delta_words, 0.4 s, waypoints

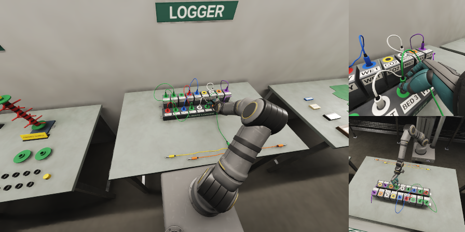R 250 605 624, -49 71 51, 72 0 69, 2, tips 13 29 104, 13 49 106, 6 38 54. Base. Camera 1545, 0 77 64, 100 0 0

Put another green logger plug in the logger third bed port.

R left 2 down 20 near 1 tipaway 0 close 1t504530485i506470484m500500499 B500500500
